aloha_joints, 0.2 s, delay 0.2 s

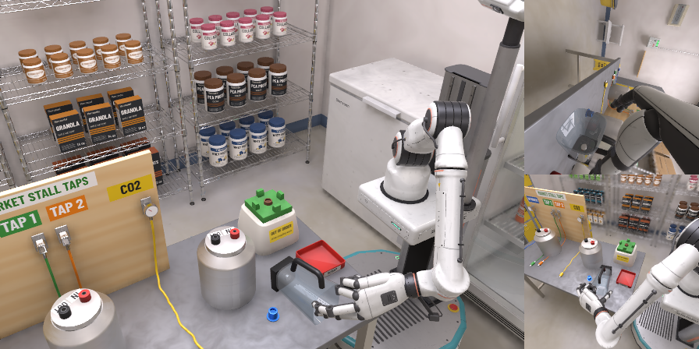R joints -56 42 101 -102 90 42, 548 269 132, 21 -87 -45, 97 23 1, 136, tips 21 -16 175, 34 148 177, 9 149 178, -14 57 94, -31 56 85. Torso joints 463. Base. Camera 1150 932 1120, -40 -73 -56, -88 48 0
[-0.976, 0.726, 1.762, -1.779, 1.567, 0.735, 1.00, 0.021, -0.016, 0.175, 0.034, 0.148, 0.177, 0.009, 0.149, 0.178, -0.014, 0.057, 0.094, -0.031, 0.056, 0.085, 0.463, 0.000, 0.000, 0.000]

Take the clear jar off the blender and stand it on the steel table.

[-1.007, 0.945, 1.639, -1.935, 1.779, 0.611, 1.00, 0.021, -0.015, 0.176, 0.034, 0.148, 0.177, 0.009, 0.149, 0.178, -0.014, 0.057, 0.094, -0.030, 0.056, 0.084, 0.463, 0.000, 0.000, 0.000]
